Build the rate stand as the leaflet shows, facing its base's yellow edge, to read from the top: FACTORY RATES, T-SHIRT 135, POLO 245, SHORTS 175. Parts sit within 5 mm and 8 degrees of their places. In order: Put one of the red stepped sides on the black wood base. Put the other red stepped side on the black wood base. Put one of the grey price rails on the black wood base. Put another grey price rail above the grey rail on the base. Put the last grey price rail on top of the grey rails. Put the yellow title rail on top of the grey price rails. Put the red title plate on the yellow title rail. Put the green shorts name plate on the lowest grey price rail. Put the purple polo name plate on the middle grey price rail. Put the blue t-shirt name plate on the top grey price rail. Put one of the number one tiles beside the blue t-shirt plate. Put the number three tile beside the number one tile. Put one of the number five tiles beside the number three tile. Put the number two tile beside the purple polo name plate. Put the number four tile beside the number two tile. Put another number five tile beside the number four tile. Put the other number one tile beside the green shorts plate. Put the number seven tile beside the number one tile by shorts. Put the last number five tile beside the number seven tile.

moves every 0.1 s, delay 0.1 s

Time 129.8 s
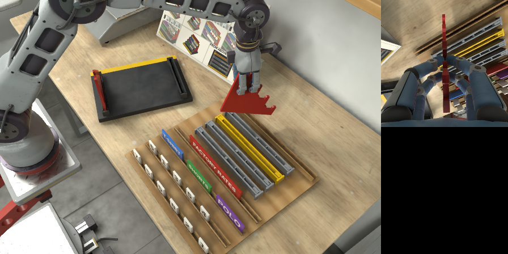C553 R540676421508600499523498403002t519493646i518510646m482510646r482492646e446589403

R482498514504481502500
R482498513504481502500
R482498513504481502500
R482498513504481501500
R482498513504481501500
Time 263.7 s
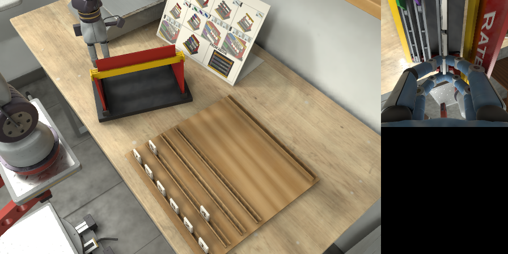C553 R433677446501600491529491405001t518491646i518508646m482505646r482494645e380565391

hold
Rt500505498i500492497m500493497r500507497
Rt500499500i500499500m500499500r500501500
Ri500501500m500501500r500499500
hold
Rt500500499i500501499m500501499r500499499
Rt500499500i500501500
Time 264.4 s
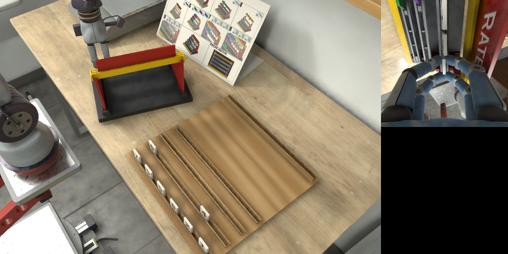C553 R433677446501600491529491405005t518489646i518510647m482507646r482492646e380565391

Rt500496500i500503500m500503500r500497500
Rt500497500
Ri500503500m500504500r500497500
Rm500504500r500497500
R500494500t500499501i500503500m500505501r500496501
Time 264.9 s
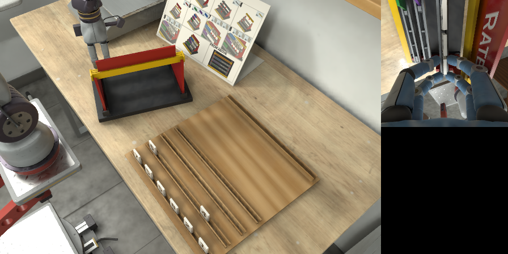C553 R433677446501600491529491405011t518486646i518513646m482510646r482489645e380565391

R500483500m500504501
R501470499500496500500m500503501
R503459496500491500500
R507453489501487501500r500499500
R511454480501484502500m500501500
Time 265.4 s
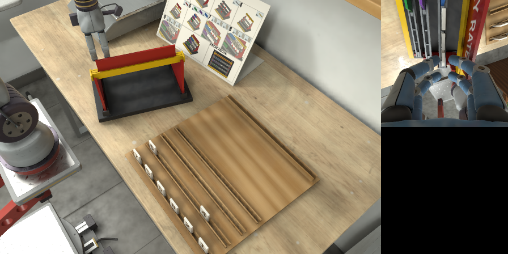C553 R434665446501600491535491407015t518485647i518515646m482515647r482485646e375565386

R517462471500482502500
R521472464500482502500
R524482458500482502500
R526492455500482501500
R528501454500481501500
